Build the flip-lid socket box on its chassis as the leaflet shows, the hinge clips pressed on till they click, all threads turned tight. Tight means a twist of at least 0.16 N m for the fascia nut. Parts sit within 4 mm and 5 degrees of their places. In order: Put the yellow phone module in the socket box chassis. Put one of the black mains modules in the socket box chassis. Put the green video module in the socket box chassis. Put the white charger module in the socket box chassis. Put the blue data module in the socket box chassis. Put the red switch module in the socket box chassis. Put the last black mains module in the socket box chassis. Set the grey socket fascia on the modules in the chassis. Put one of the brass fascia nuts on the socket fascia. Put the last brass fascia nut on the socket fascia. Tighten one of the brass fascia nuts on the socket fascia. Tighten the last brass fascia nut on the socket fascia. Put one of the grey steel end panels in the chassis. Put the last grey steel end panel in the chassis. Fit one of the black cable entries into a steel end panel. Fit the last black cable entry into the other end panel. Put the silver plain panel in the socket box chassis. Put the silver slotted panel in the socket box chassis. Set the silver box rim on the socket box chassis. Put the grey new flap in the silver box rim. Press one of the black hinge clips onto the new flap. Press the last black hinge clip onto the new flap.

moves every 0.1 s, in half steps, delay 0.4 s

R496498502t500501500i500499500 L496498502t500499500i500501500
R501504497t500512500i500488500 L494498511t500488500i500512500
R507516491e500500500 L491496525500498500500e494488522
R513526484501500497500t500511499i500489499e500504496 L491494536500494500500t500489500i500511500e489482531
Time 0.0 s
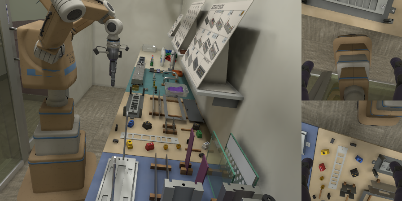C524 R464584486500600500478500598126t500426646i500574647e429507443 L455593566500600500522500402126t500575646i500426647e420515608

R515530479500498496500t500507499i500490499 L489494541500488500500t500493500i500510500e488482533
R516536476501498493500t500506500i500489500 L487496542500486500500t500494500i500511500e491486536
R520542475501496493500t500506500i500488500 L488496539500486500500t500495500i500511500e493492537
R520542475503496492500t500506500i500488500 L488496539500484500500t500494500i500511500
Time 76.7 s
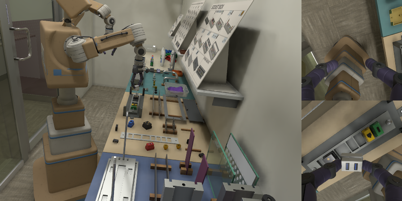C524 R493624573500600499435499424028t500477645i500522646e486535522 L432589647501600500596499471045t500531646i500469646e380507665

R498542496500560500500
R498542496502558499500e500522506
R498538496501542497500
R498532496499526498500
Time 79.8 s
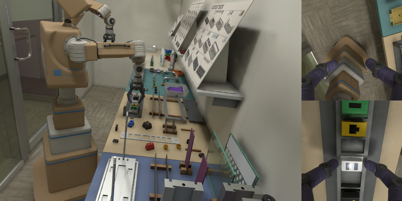C524 R493651572499600498400499503044t500469646i500530647e489555526 L432589647500600500596500471045t500531646i500469646e380507665

R498466496
R499478498
hold
hold
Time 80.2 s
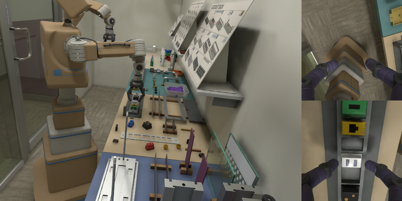C524 R493647572499600498400499503044t500470646i500530647e489553525 L432589647500600500596500471045t500531646i500469646e380507665

R498484490500498500500t500498500i500502500
R499472481500496500500
R499470470501492502500
R499472460502484504500
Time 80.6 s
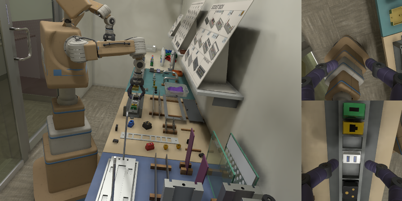C524 R493644572499600498400499503044t500470646i500530647e489550525 L432589647500600500596500471045t500531646i500469646e380507665

R500472442505474507500
R502472424506464509500
R503476412506458510500e513476409
R502480409507454512500
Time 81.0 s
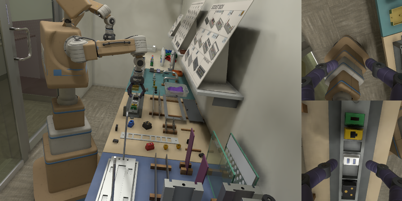C524 R493639568498600499400498499047t500468646i500532647e490548521 L432589647500600500596499471045t500531646i500469646e380507665

R500486425506460510500
R499490440506468509500
R500492446505470507500
R499492444507468506500
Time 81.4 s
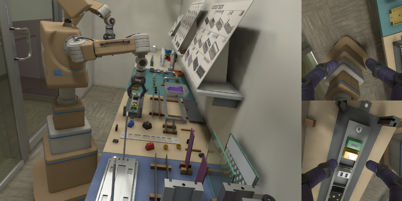C524 R494634552493600502404493472047t500468646i500532647e493543504 L432589647500600500596499471045t500531646i500469646e380507665

R501494428509458507500
R503498410513450510500
R502504398517446510500
R502510398518448508500
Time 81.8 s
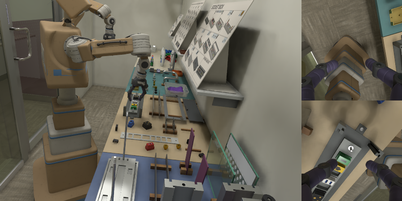C524 R494632539486599505415490449047t500468646i500532647e493541489 L432589647500600500596500471045t500531646i500469646e380507665

R501520407516452507500e476514436
R501526418513458506500
R500528442508472503500
R498530462504484500500e494526481
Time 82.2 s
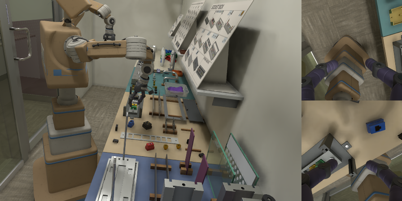C524 R494633520477597509438493422047t500468646i500532647e489543471 L432589647500600500596500471045t500531646i500469646e380507666

R497532477502492499500
R498530486500496500500
R498518494
hold
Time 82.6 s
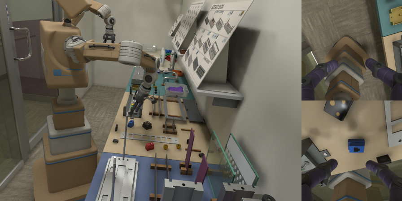C524 R495639505471595512461499408047t500468646i500532647e485546459 L433589647500600500596500471045t500531646i500469646e380507665

hold
hold
hold
hold
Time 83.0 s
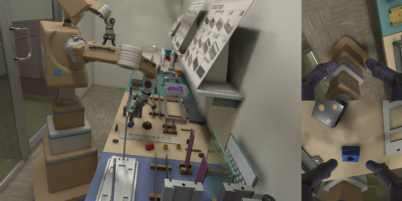C524 R495644502471595511463500407047t500468646i500532647e484551458 L433589647500600500596500471045t500531646i500469646e380507665

R497496503
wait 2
R498496501
hold
R498498501
R494506502
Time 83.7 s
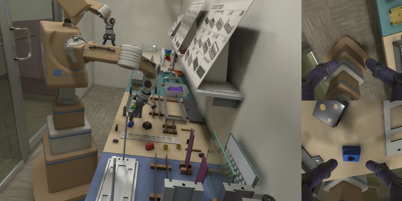C524 R495644503471595511463500407047t500468646i500532647e485550458 L433589647500600500596500471045t500531646i500469646e380507665

R491516504
R489524505e505524502
R487528505
R488526503
R491518504
R494508502
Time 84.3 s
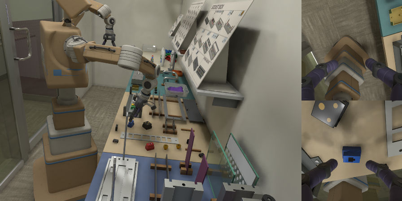C524 R494646503471595511463500407047t500468646i500532647e485551459 L433589647500600500596500471045t500531646i500469646e380507665

hold
hold
Rt500505500i500494500
Rt500511500i500488500
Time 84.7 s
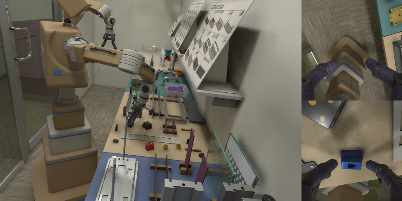C524 R492652504471595511463499407047t500468646i500532647e486555459 L433589647500600500596500471045t500531646i500469646e380507665

Rt500511500i500488500
Rt500501500i500497499
Rt500506498i500490497
R496498500t500512496i500481493
Rt500517494i500477491
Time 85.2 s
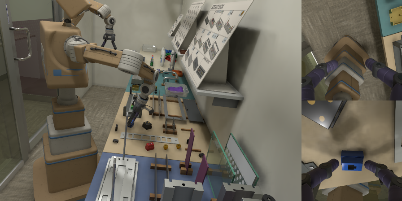C524 R492652504471595511463500407039t500472646i500527647e486556459 L433589647500600500596500471045t500531646i500469646e380507665

hold
R498496501t500517494i500477491
hold
hold
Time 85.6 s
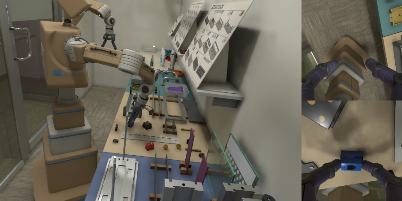C524 R492652504471595511463500407029t500476646i500522646e485556459 L433589647500600500596500471045t500531646i500469646e380507665

R498482501
R498466501
R498458505502502499500
R497454510499506498500
R497448525497516499500
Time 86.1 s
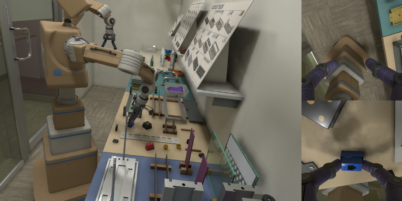C524 R492652504471595511463500407028t500477645i500522646e485556459 L433589647500600500596500471045t500531646i500469646e380507665

R496444545497526497500
R495446569497540497500
R496454586497552497500
R498464596498558496500
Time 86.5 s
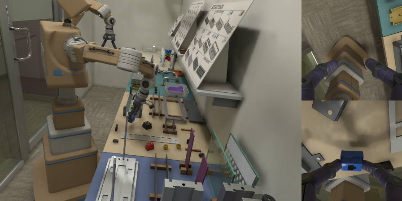C524 R492644505472595512460500408028t500477645i500522646e484553457 L433589647500600500596500471045t500531646i500469646e380507665

R497474600498560496500e525488550
R495484599501562497500e523490557
R495492599504564498500e522498560
R497502600504564500500e524506564
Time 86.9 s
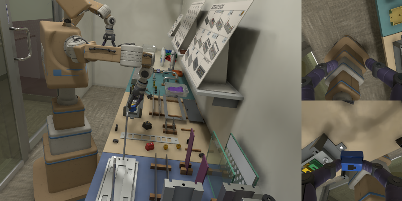C524 R492634520479596517434499425028t500477645i500522646e486549460 L433589647500600500596500471045t500531646i500469646e380507665

R498510602507562501500e521512578
R497522594507554501500
R496532581507546501500
R498536559504534500500
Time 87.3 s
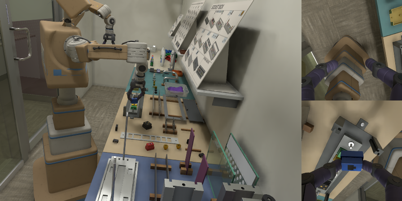C524 R492632541490597524408500461028t500477645i500522646e490547472 L433589647500600500596500471045t500531646i500469646e380507665

R498534538504520498500
R499534518504510498500
R499532507
R499518503
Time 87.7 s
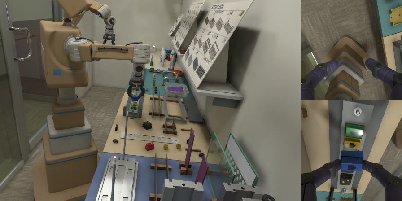C524 R493637560498596530400499496028t500477645i500522646e494551487 L432589647500600500596500471045t500531646i500469646e380506666

hold
hold
hold
hold
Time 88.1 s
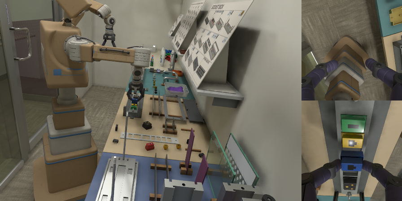C524 R493644564501595531400500503028t500477645i500522646e495557492 L432589647500600500596500471045t500531646i500469646e380506666

hold
R499498498
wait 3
R497506497
R497514497502502499500
R497516497
R499512498
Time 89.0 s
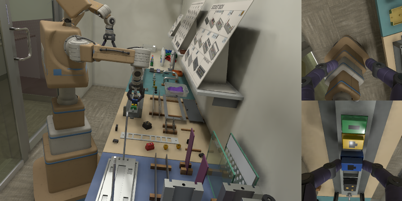C524 R493645564501595531400500503028t500477645i500522646e495557492 L432589647500600500596500471045t500531646i500469646e380506666

R499514498
R497516499
R497510499
hold
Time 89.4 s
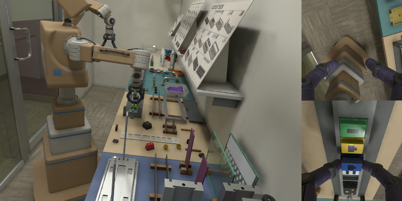C524 R493648564501595532400500504028t500477645i500522646e495559492 L432589647500600500596500471045t500531646i500469646e380506666

hold
Rt500512496i500483494
Rt500504499i500494499
Rt500499500i500501500
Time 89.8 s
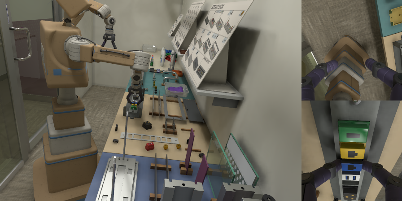C524 R493651564501595532400500504028t500477645i500522646e495561492 L432589647500600500596500471045t500531646i500469646e380506666

Rt500497500i500503500
Rt500495500i500505500
Rt500494500i500506500
hold
hold
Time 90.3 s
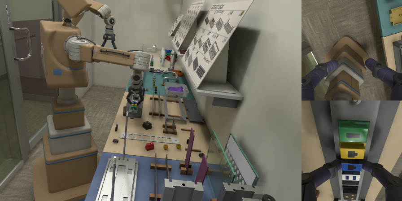C524 R493650564501595532400500504030t500476646i500523646e495561492 L432589647500600500596500471045t500531646i500469646e380506666

R497494499
R497484499
R498472496
R498464496
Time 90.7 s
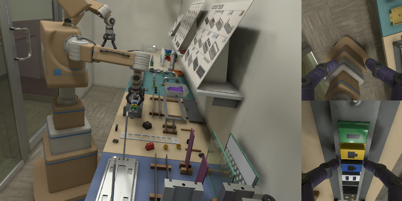C524 R493651564501595532400500504042t500470646i500529646e495561492 L432589647500600500596500471045t500531646i500469646e380506666

R498466496
R498478496
R497490499
hold
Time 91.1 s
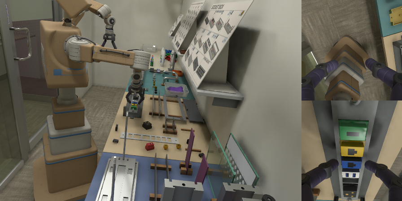C524 R493648563501595532400500504044t500469646i500530646e495560491 L432589647500600500596500471045t500531646i500469646e380506666

hold
R501482491500498500500t500498500i500502500
R503468481500494500500
R505464470499492498500
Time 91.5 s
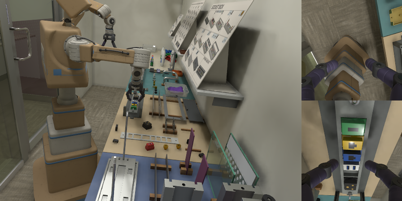C524 R493644563501595532400500504044t500469646i500530646e495557490 L432589647500600500596500471045t500531646i500469646e380506666

R507470463500492500500e493478466
R512472445498488501500e492478447
R517474426498484501500e483482438
R523476407498480501500
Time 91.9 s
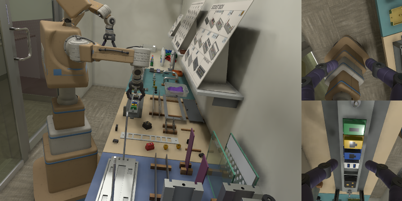C524 R493640561501595532400500502046t500468646i500531646e495555488 L432589647500600500596500471045t500531646i500469646e380506666

R524480393498476501500
R526486388498474501500
R528490389498474501500
R524494400498476501500
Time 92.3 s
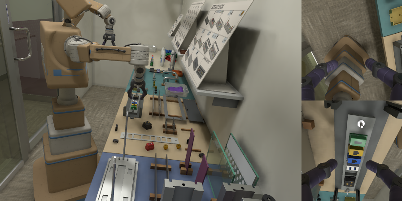C524 R496635550499595532400501493047t500468646i500532646e492551477 L432589647500600500596500471045t500531646i500469646e380507665

R522496409497478499500
R515498429497484499500
R512498445498488501500
R512500443498488501500
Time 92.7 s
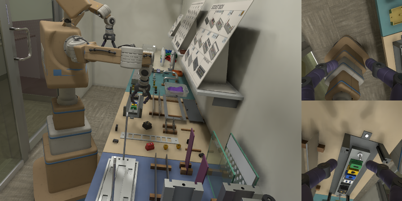C524 R501632528493595530403500476047t500468646i500532646e485551459 L432589647500600500596500471045t500531646i500469646e380507666

R513500436498488501500
R514500438500490500500
R512500445499492498500
R512502443499494498500
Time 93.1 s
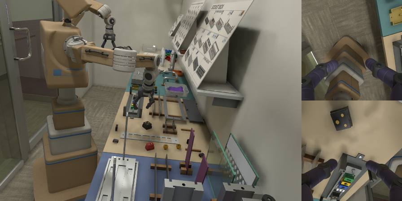C524 R505632511489595529407500464047t500468646i500532646e480552451 L433589647500600500596500471045t500531646i500469646e380507665

R514502434
R518506417498498501500e492498490
R521508403e495496493
R524512395
